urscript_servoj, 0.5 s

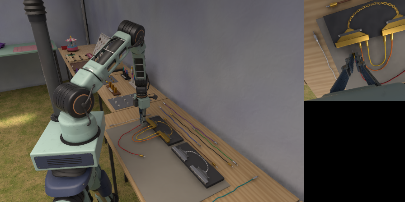R joints -46 55 18 101 -30 29 60, 280 421 48, 0 -1 -100, 39 -92 1, 8. Torso joints 446. Base. Camera 254 -689 791, 7 88 -47, 100 -8 -1
servoj([-0.7996, 0.9610, 0.3055, 1.7592, -0.5302, 0.5142, 1.0487])
rq_move(240)
set_torso([0.446])
set_base([0.000, 0.000, 0.0000])

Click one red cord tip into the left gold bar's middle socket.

servoj([-0.7607, 1.0007, 0.3134, 1.6844, -0.5262, 0.5509, 0.9919])
rq_move(255)
set_base([0.000, 0.000, 0.0001])
